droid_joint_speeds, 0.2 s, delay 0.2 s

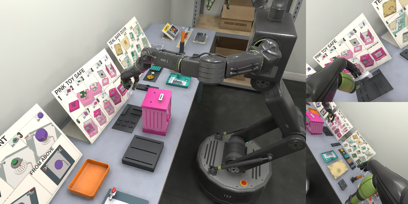R joints 79 86 -27 129 -71 96 -154, 300 -305 383, 1 0 -100, 92 39 1, 96, tips 15 -12 123, 21 106 124, 4 106 125, -13 107 122, -28 104 102. L joints 108 55 -117 85 78 -48 39, 604 342 179, 0 1 -100, -100 -2 0, 8, tips 15 -34 125, 24 -57 126, 6 -57 126, -10 -41 59, -22 -41 53. Torso joints 415. Base. Camera 187 1210 880, 25 -73 -64, -95 -32 -1

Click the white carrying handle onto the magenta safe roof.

[0.01, -0.02, 0.00, -0.01, 0.00, 0.02, 0.00, 0.00, 0.000, 0.000, 0.000, 0.000, 0.000, 0.000, 0.000, 0.000, 0.000, 0.000, 0.000, 0.000, 0.000, 0.000, 0.000, 0.52, 0.54, 0.03, 0.63, 0.03, -0.52, 0.02, 1.00, 0.000, 0.000, 0.000, 0.000, 0.000, 0.000, 0.000, 0.000, 0.000, 0.000, 0.000, 0.000, 0.000, 0.000, 0.000, -0.003, 0.000, 0.000, 0.00]
